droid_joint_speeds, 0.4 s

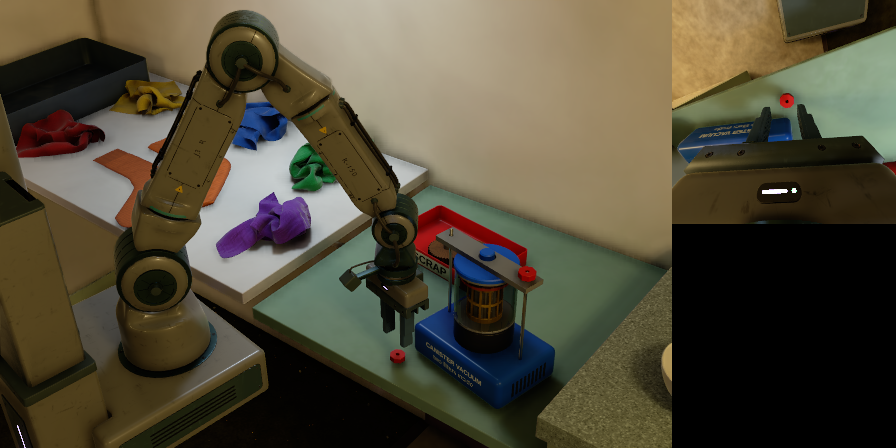R joints 27 23 -13 128 10 30 -40, 364 -248 849, 0 0 -100, 12 99 0, 37. Torso joints 471. Base. Camera -426 -1059 1792, 54 65 -54, 75 -66 -5

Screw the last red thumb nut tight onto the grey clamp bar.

[0.05, 0.15, 0.08, 0.02, 0.04, -0.17, -0.13, 0.66, 0.000, 0.000, 0.000, 0.000]
